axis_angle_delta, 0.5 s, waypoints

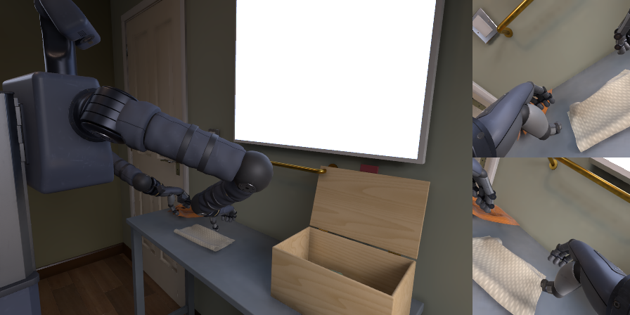R 513 -140 90, 37 18 -91, 90 17 40, 42, tips 15 19 124, 21 76 125, 4 76 125, -13 76 122, -28 78 109. L 509 87 95, 34 -10 -93, -93 9 -35, 41, tips 15 -19 124, 21 -75 125, 4 -75 125, -13 -76 122, -28 -78 109. Camera -224 -815 506, 77 62 -15, 63 -77 1

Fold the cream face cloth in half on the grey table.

right position: -0.4 1.2 1.1; rotation: -0.19 0.33 0.93 15.8; gripper: 5.4; thumb: 0.0 -0.6 0.0; index: 0.0 0.6 0.0; middle: 0.0 0.6 0.0; ring: 0.0 0.6 0.0; little: 0.1 0.6 0.0
left position: 0.9 3.6 2.4; rotation: 0.41 0.91 -0.10 6.3; gripper: 4.8; thumb: 0.0 0.4 0.0; index: 0.0 -0.3 0.0; middle: 0.0 -0.3 0.0; ring: 0.0 -0.3 0.0; little: 0.0 -0.3 0.0
